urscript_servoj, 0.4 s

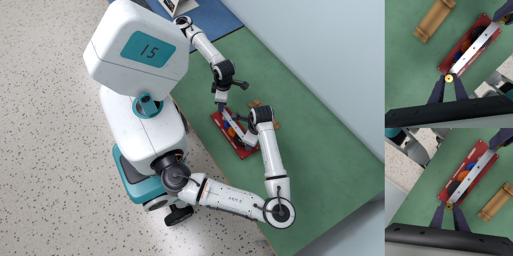R joints 87 49 -78 119 -87 99 -52, 387 -188 81, 0 0 -100, 84 54 0, 25. L joints 90 20 -83 109 -87 97 52, 372 32 81, -1 0 -100, -60 -80 0, 25. Torso joints 275. Base. Camera 55 -450 1056, 14 41 -90, 89 -45 -7
servoj([1.5175, 0.8474, -1.3689, 2.0807, -1.5241, 1.7285, -0.9044]) # right
rq_move(205) # right
servoj([1.5738, 0.3477, -1.4412, 1.8970, -1.5194, 1.6971, 0.9059]) # left
rq_move(206) # left
set_torso([0.275])
set_base([0.000, 0.000, 0.0000])

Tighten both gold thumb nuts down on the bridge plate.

servoj([1.5324, 0.8477, -1.3896, 2.0791, -1.5201, 1.7173, -0.0016]) # right
rq_move(255) # right
servoj([1.5594, 0.3424, -1.4259, 1.8929, -1.5301, 1.7107, 0.0045]) # left
rq_move(255) # left
set_base([0.000, 0.000, -0.0003])
